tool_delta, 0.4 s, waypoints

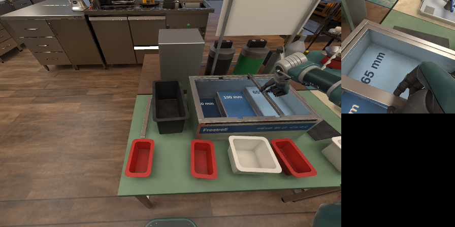R 490 447 546, -24 89 39, 97 24 5, 10, tips 15 28 124, 15 62 126, 7 45 62, -10 43 56, -22 42 51. Base. Head -2 49. Camera 643, 0 75 66, 100 0 0

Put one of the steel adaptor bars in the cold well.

R498501505499502503490t501513497i502486495m500500500r500500500l501499500 B500500500
